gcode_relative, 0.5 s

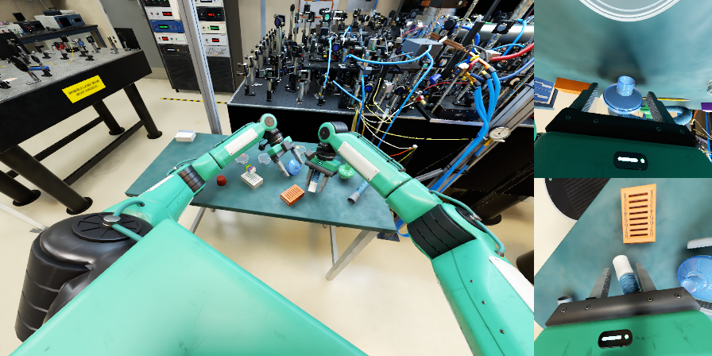R 602 122 764, -31 0 -95, 21 98 -7, 46. L 647 234 768, -13 -72 -69, 98 -18 1, 90. Base. Camera 124 44 1284, 59 36 -73, 52 -85 0

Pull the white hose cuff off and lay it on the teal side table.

T1 G91 G1 X5.0 Y0.2 Z18.4
T2 G91 G1 X2.6 Y13.3 Z12.4
